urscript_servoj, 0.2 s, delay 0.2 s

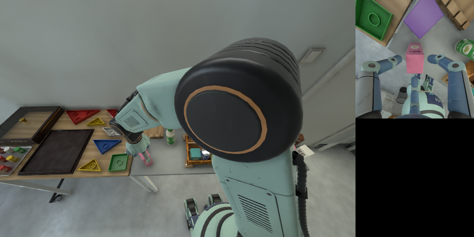R joints -47 21 109 -9 44 141, 302 335 929, 0 0 -100, 4 -100 0, 62, tips 0 -39 146, 34 20 147, -34 19 146. Torso joints 248. Base. Camera 49 199 1490, 62 -9 -78, -14 -99 0
servoj([-0.8126, 0.3736, 1.8967, -0.1588, 0.7686, 2.4545])
rq_move(144)
set_thumb([0.000, -0.039, 0.146])
set_index([0.034, 0.020, 0.147])
set_middle([-0.034, 0.019, 0.146])
set_torso([0.248])
set_base([0.000, 0.000, 0.0000])

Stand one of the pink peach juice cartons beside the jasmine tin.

servoj([-0.8090, 0.4042, 1.9107, -0.1665, 0.7226, 2.4612])
rq_move(164)
set_thumb([0.000, -0.033, 0.146])
set_index([0.026, 0.014, 0.145])
set_middle([-0.025, 0.015, 0.145])
set_base([0.000, 0.000, -0.0001])
